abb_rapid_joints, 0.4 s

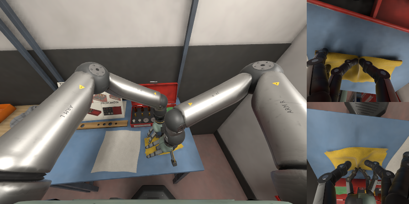R joints 99 19 -114 134 -70 -18 98, 358 -68 86, 17 4 -98, -25 97 0, 32, tips 0 -25 145, 23 103 129, 0 24 146, -23 101 131. L joints 99 -3 -128 86 -49 20 -74, 458 -46 20, -16 -4 -99, 25 -97 0, 0, tips 0 11 146, 23 -79 145, 0 -6 147, -23 -78 145. Torso joints 790. Base. Head 0 45. Camera 137 -1 669, 70 0 -71, 0 -100 0
T_ROB_R: MoveAbsJ [99.4,18.9,-113.8,134.2,-70.2,-17.7,98.0], vmax, fine, tool0;
T_ROB_R: g_MoveTo 31.6;
T_ROB_R: Set_thumb [0.0,-25.4,144.6];
T_ROB_R: Set_index [23.0,102.9,128.8];
T_ROB_R: Set_middle [0.0,24.0,146.4];
T_ROB_R: Set_ring [-23.0,100.9,130.7];
T_ROB_L: MoveAbsJ [99.2,-3.4,-128.0,86.5,-49.1,20.3,-74.4], vmax, fine, tool0;
T_ROB_L: g_MoveTo 0.0;
T_ROB_L: Set_thumb [0.0,11.4,145.8];
T_ROB_L: Set_index [23.0,-78.5,145.1];
T_ROB_L: Set_middle [0.0,-5.6,147.0];
T_ROB_L: Set_ring [-23.0,-77.8,145.3];
Set_torso [790.3];
Set_base [0.0,0.0,0.0];
Set_head [0.0,45.0];

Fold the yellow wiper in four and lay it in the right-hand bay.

T_ROB_R: MoveAbsJ [99.5,18.9,-113.8,134.3,-70.3,-17.7,98.1], vmax, fine, tool0;
T_ROB_R: g_MoveTo 31.3;
T_ROB_R: Set_thumb [0.0,-24.8,144.1];
T_ROB_R: Set_index [23.0,102.7,130.0];
T_ROB_R: Set_middle [0.0,24.3,146.5];
T_ROB_R: Set_ring [-23.0,103.3,128.4];
T_ROB_L: MoveAbsJ [99.6,-3.2,-127.9,86.6,-49.4,20.8,-74.5], vmax, fine, tool0;
T_ROB_L: Set_thumb [0.0,0.3,141.8];
T_ROB_L: Set_index [23.0,-77.4,145.1];
T_ROB_L: Set_middle [0.0,9.4,140.2];
T_ROB_L: Set_ring [-23.0,-77.5,145.5];
Set_base [-0.1,0.0,0.0];
